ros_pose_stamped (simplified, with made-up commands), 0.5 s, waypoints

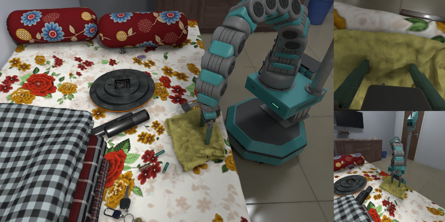R 596 144 13, 0 0 -100, 38 92 0, 78. Camera 1035 641 771, -34 -62 -70, -87 49 -1
pose: {position: {x: 0.5963, y: 0.1444, z: 0.0133}, orientation: {x: 0.194, y: 0.981, z: 0.000, w: 0.000}}
gripper: {position: 0.0782}

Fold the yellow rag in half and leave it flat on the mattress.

pose: {position: {x: 0.5878, y: 0.1313, z: 0.0083}, orientation: {x: 0.228, y: 0.974, z: 0.000, w: 0.001}}
